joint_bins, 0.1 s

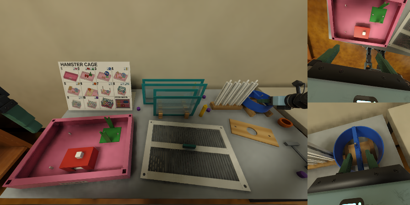R joints 101 65 -82 46 114 -36 -33, 652 -667 848, 71 0 -70, 0 -100 0, 40. L joints 143 73 -78 129 119 -113 62, 330 329 1081, -2 1 -100, -1 -100 -1, 110. Torso joints 377. Base. Head 0 45. Camera 206 0 1281, 71 0 -71, 0 -100 0

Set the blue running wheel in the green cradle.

128 128 128 128 128 128 128 0 128 128 128 128 128 128 128 255 128 128 128 128 128 128
